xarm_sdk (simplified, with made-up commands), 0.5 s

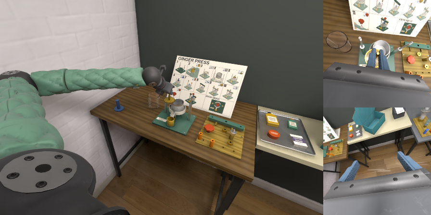R 464 -550 417, 74 20 -65, 21 -98 -6, 110. L 712 505 198, 71 3 -70, 5 -100 0, 9. Base. Head 41 35. Camera 123 58 613, 62 53 -58, 65 -76 0
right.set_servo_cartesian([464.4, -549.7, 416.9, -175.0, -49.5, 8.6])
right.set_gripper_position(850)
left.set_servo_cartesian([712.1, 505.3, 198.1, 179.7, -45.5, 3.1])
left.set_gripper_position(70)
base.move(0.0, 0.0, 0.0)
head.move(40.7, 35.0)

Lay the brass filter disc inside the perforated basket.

right.set_servo_cartesian([463.8, -550.1, 416.9, -175.0, -49.5, 8.6])
left.set_servo_cartesian([765.6, 482.1, 188.6, 179.8, -45.6, 0.2])
left.set_gripper_position(4)
base.move(-0.1, 0.0, 0.0)
